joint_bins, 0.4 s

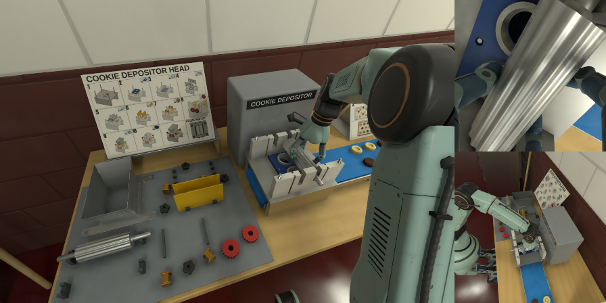R joints 29 20 92 14 63 55, 441 -206 937, 0 14 -99, 1 -99 -14, 58, tips 0 -37 151, 30 22 149, -29 22 149. Torso joints 184. Base. Camera 56 186 1437, 68 -21 -70, -29 -96 0

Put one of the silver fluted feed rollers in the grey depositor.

128 129 130 128 124 127 76 128 128 128 128 128 128 128 128 128 128 128 128 128
